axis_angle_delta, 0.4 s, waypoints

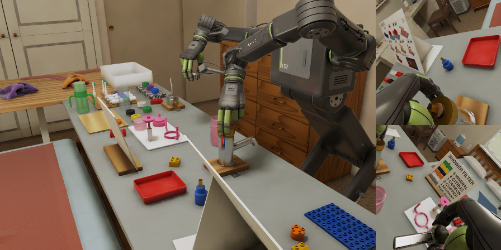R 395 -235 223, 1 0 -100, 92 40 1, 30, tips 14 23 124, 23 68 125, 7 68 125, -10 43 56, -22 42 50. L 463 117 141, 0 0 -100, -63 -77 0, 45, tips 16 -16 125, 24 -76 125, 6 -76 125, -10 -42 56, -22 -41 51. Base. Camera 976 949 546, -39 -84 -37, -90 43 -4

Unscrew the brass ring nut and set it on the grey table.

right position: 0.0 0.1 0.0; gripper: 1.6; thumb: 0.2 2.7 -0.8; index: -0.2 -1.4 -0.5; middle: 0.0 -1.4 -0.6; ring: 0.0 0.0 0.0; little: 0.1 -0.1 0.1
left position: -0.1 0.1 0.0; rotation: 0.01 0.00 1.00 47.4; gripper: 3.1; thumb: 0.2 -3.5 -1.0; index: -0.2 1.8 -0.4; middle: 0.0 1.7 -0.5; ring: 0.0 0.1 0.0; little: 0.1 0.1 0.1
base: 0.0 0.0 0.0
